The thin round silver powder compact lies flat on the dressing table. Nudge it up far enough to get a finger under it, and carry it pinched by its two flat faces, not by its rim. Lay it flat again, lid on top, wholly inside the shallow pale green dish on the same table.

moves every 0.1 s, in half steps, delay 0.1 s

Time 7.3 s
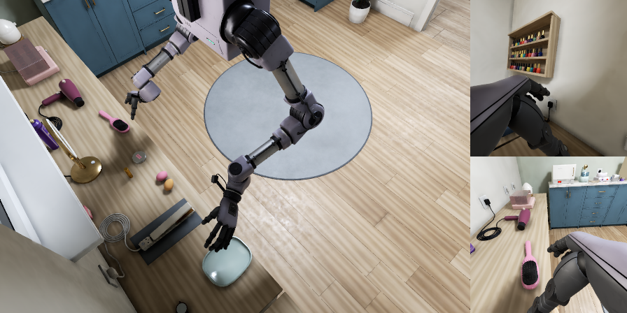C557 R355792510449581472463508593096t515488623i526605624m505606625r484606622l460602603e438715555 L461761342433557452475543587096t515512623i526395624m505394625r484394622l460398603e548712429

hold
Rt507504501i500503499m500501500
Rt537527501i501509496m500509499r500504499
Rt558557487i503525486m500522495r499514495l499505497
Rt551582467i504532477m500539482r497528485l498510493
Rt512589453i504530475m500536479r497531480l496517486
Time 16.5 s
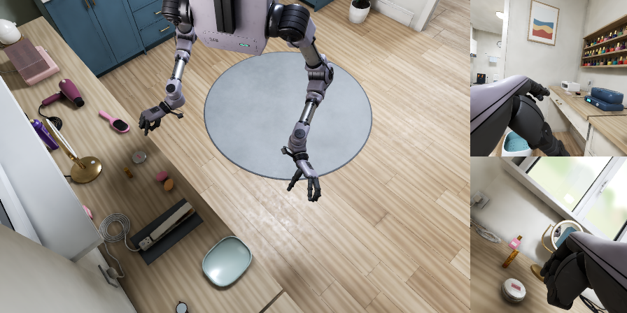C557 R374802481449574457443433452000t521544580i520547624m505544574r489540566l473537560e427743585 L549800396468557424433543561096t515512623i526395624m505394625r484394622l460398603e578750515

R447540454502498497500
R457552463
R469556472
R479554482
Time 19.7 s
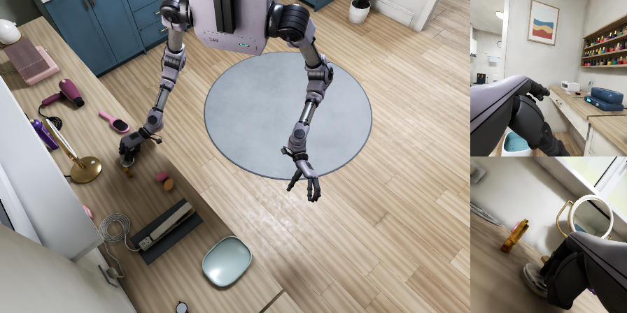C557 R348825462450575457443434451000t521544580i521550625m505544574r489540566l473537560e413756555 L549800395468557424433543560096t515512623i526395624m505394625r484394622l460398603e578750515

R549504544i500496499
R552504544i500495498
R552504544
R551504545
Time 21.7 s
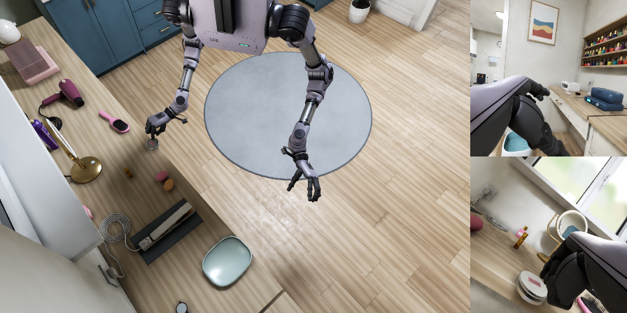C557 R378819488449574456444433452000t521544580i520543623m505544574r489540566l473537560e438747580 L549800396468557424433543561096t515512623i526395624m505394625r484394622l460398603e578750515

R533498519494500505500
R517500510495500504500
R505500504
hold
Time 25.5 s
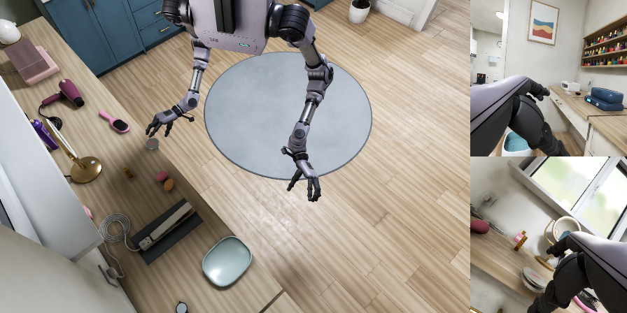C557 R384821492445568453448427455095t515492624i525599626m505605625r489540566l473537560e447747578 L549800396468557424433543560096t515512623i526395624m505394625r484394622l460398603e578750515

R498526499t500511500i500496498m500489500
R498524499498500503500t500511500m500489500
R495522494498500503500t500511500i500497499m500489500
R493518492498500503500t500506500i499493500m500489500
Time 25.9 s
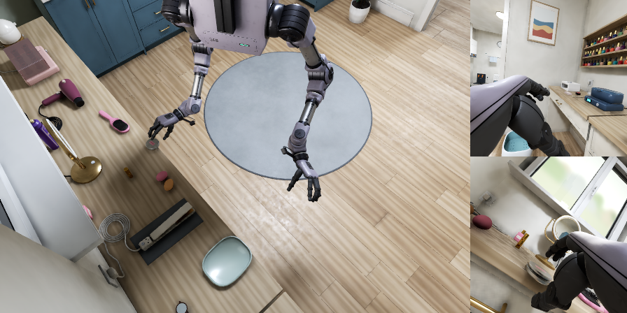C557 R383826491442566452450425457071t515506624i525592626m505592625r489540566l473537560e447750572 L549800396468557424433543560096t515512623i526395624m505394625r484394622l460398603e578750515

R488514489t500504500i499490500m500489500
R484510488t500503500i499489500m500495500
R482506487i500496500m500496500
R482502484t500503500i500496500
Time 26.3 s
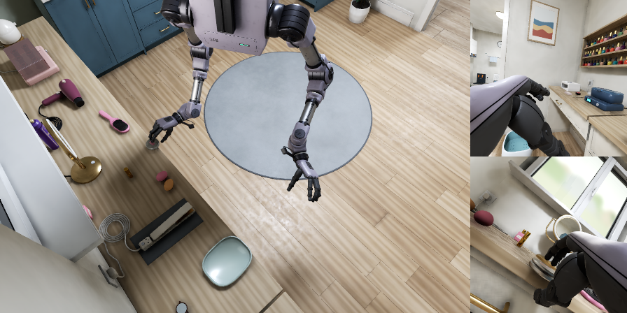C557 R381829489441564451451424458053t515513624i524582625m505579625r489540566l473537560e445753567 L549800396468557424433543560096t515512623i526395624m505394625r484394622l460398603e578750515

R482500484t500512499i500494500m500493499r500500499l500501499
R482498487t499500500i500499500m500499500r500499500l500501500
R489492492t500506499i500496499m500497499
R496486495t500495501i500501500m500503501r500500501
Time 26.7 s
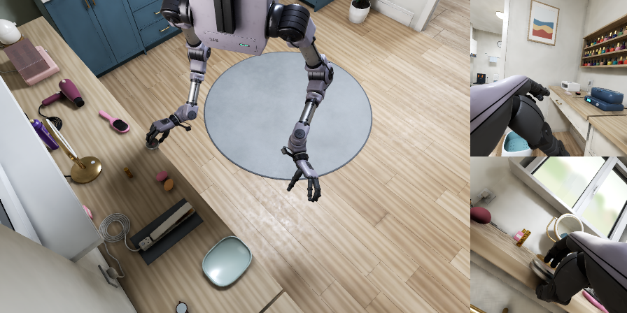C557 R377829486441565451451424458040t515520624i523576625m505575625r489540565l473538559e442754566 L549800396468557424433543560096t515512623i526395624m505394625r484394622l460398603e578750515

R500482500t500497500
R500478500l500499500
R500478500m500501500
R500480500
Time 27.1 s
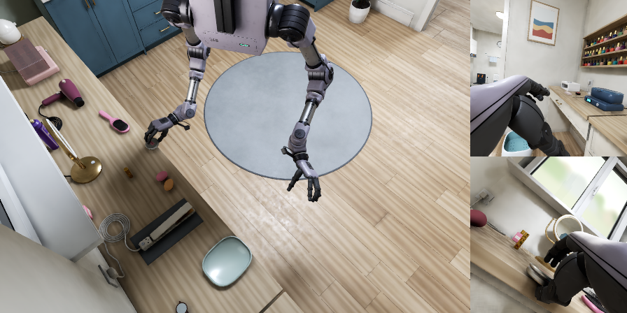C557 R377826486441565451451424458047t515516624i523577625m505578626r489540566l473538560e442753568 L549800396468557424433543561096t515512623i526395624m505394625r484394622l460398603e578750515

R500488500
hold
hold
hold
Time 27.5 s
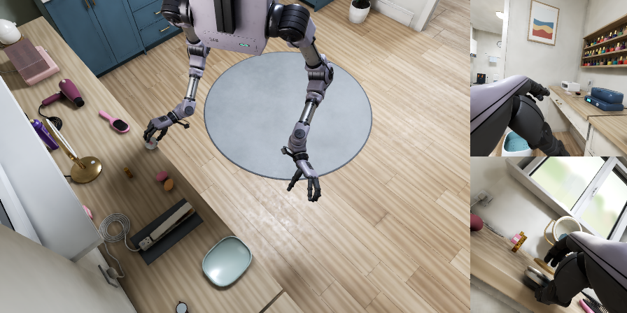C557 R377823486441565451451424458047t515515624i523577625m505578625r489540566l473537560e442752571 L549800396468557424433543561096t515512623i526395624m505394625r484394622l460398603e578750515

R496494499t500504500i500496500m500496500
R495490496501500498500t500505500i500495500m500495500
R497488498t500505500i500495500m500495500
R498488499501500498500t500504500i499495500m500495500
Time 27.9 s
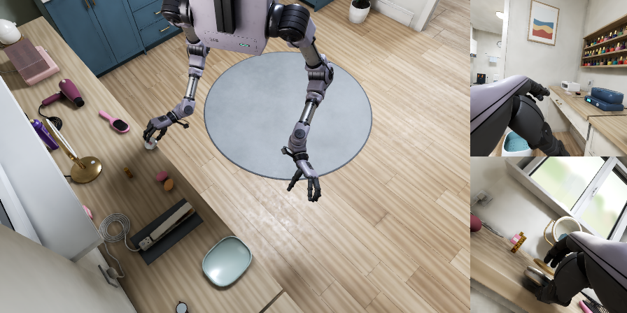C557 R376822485442565451451424458042t515518624i523574625m505575625r489540566l473537560e441752571 L549800396468557424433543561096t515512623i526395624m505394625r484394622l460398603e578750515

R498490499t500504500i500495500m500495500
R498494499t500504500i499495500m500495500
R498494499t500504500i499495500m500495500
Rt500504500i499495500m500495500
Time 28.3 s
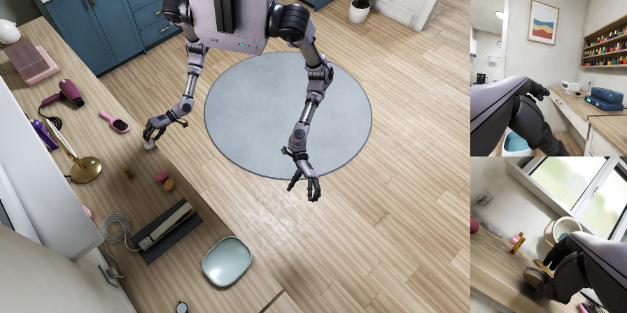C557 R376820485442566452450425457032t515522624i522568625m505569625r489540566l473537560e441751573 L549800396468557424433543561096t515512623i526395624m505394625r484394622l460398603e578750515

R498496499t500504500i499494500m500495500
Rt500505500i499494500m500495500
R498498499t500505500i499494500m500495500
R500498500t500505500i499494500m500495500
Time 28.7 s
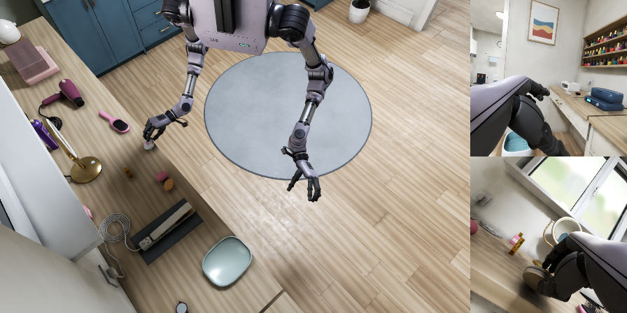C557 R375819485442566452450425457021t515526624i522562626m505563625r489540566l473537560e441751573 L549800396468557424433543561096t515512623i526395624m505394625r484394622l460398603e578750515

Rt500505500i499494500m500495500
R500498500t500500499i500497500m500495500
Ri500499499m500495500
Rt501504499i500496499m500499499
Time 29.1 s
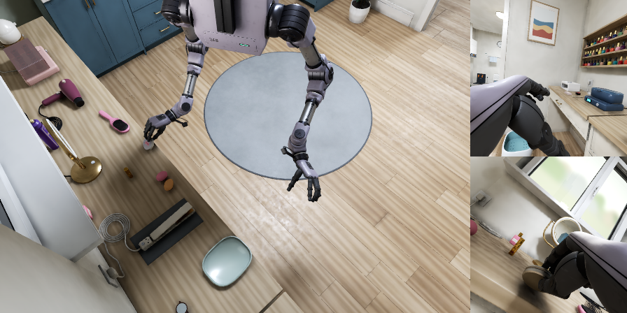C557 R375819485442566452450425457014t515529625i521557626m505557626r489540566l473537560e440750574 L549800396468557424433543560096t515512623i526395624m505394625r484394622l460398603e578750515

Rt501512498i499494498m500498498r500500498l500500499
R500498500t502519495i499491497m500496497r500500497l500500497
R500488500t502521494i499489496m500493496
R500472500r500500497
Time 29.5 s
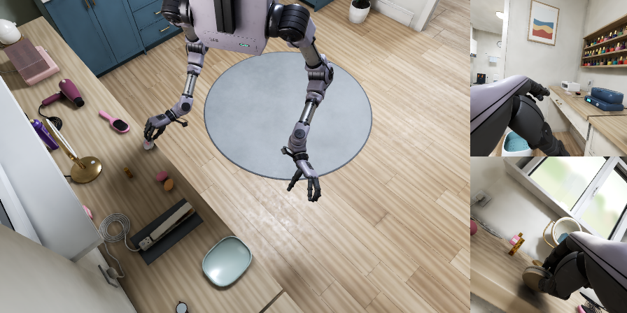C557 R375819485442566452450425457012t515530624i521556626m505556625r489540565l473537559e440750574 L549800396468557424433543560096t515512623i526395624m505394625r484394622l460398603e578750515

R500452500r500500497l500500498
R500436500l500500498
R500432493r500500497l500500498
R499434482501500498500l500500498
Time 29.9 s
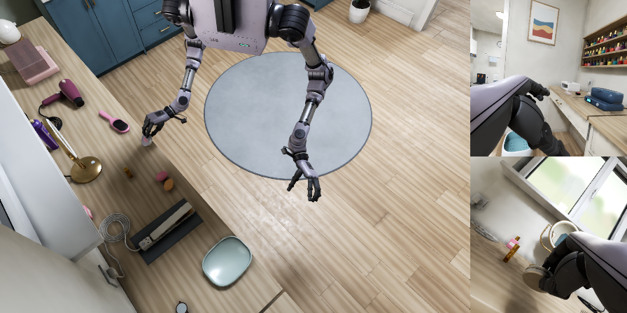C557 R376809485442566452450425457011t514531624i521556626m505556625r489540561l473537556e439747580 L549800396468557424433543561096t515512623i526395624m505394625r484394622l460398603e578750515

R498444459505500494500
R500456443506500492500r500501497l500501498
R500464436506500492500
R502470440507500490500
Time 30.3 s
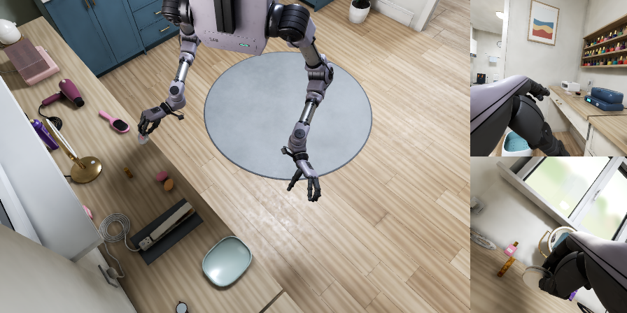C557 R375798477444569454447428456011t514531624i521556626m505556625r489540559l473537554e432745583 L549800396468557424433543561096t515512623i526395624m505394625r484394622l460398603e578750515

R501476451506498492500r500501499l500501499
R500482463505498494500
R499490477
Ri499488496r500501499l500501499
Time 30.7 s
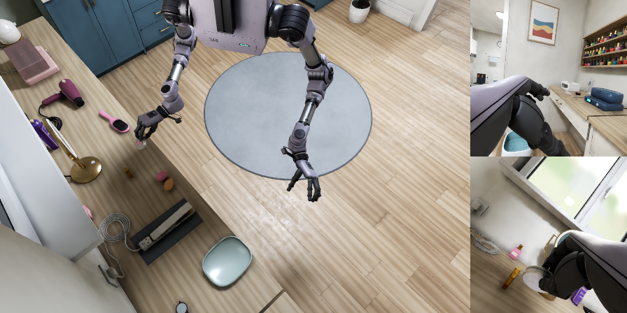C557 R376793467448574457444433452011t514531624i521556626m505556625r488542556l473539552e425748578 L549800396468557424433543560096t515512623i526395624m505394625r484394622l460398603e578750515

R500500500
hold
B501501500
B504504505
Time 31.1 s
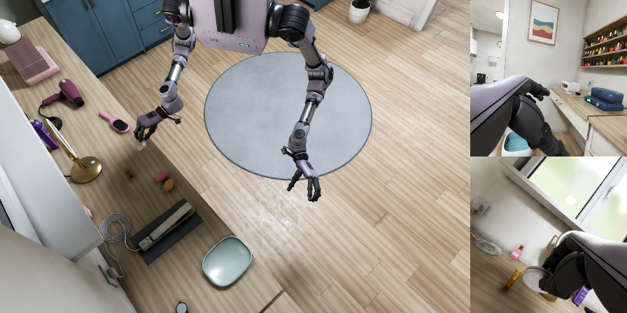C557 R376792466449574457443433452011t514531624i521556626m505556625r488543556l472540551e425748577 L549800396468557424433543560096t515512623i526395624m505394625r484394622l460398603e578750515

B511511513
B519519524
B526528533
B532535541
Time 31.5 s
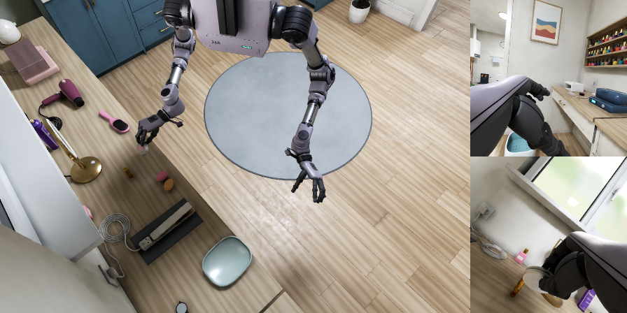C557 R380792457450574455445433450011t514531624i521556626m505556625r488543556l472540551e425748570 L556800393471557423431543558096t515512623i526395624m505394625r484394622l460398603e581750513

B538541548
B542546554
B544549558
B546551561
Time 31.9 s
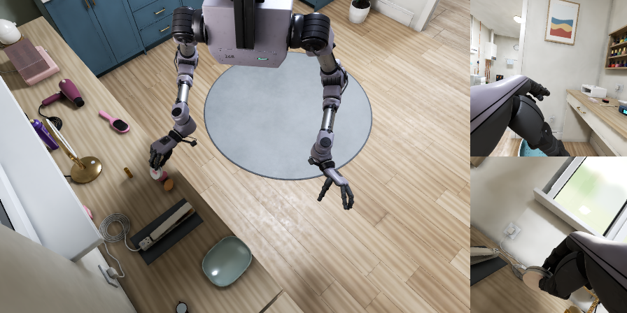C557 R402792423457574449452433443011t514531624i521556626m505556625r488543556l472540551e432748541 L585800383481557420424543548096t515512623i526395624m505394625r484394622l460398603e593750507

B547552561
B545550559
B542547556
B539543552
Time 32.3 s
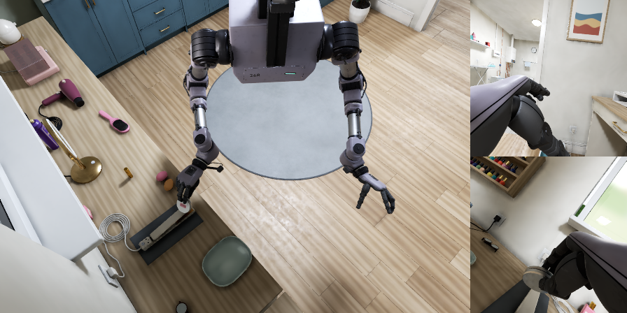C557 R437792384466574442463433436011t514531624i521556626m505556625r488543556l472540551e445748506 L624799377496556418417543534096t515512623i526395624m505394625r484394622l460398603e610750500

B535538545
B529531537
B522524528
B515515519
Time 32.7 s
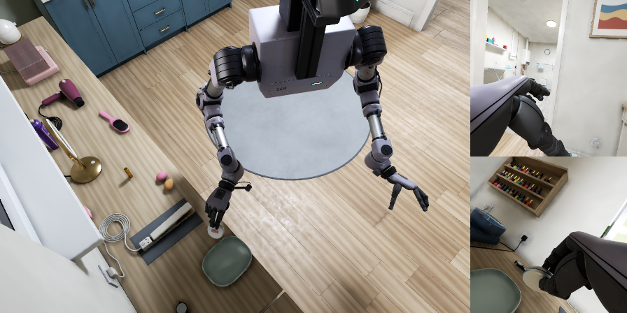C557 R468792359474574438472433431011t514531624i521556626m505556625r488543556l472540551e459748481 L654799378507556418413543523096t515512623i526395624m505394625r484394622l460398603e624750498

B507507509
hold
hold
hold
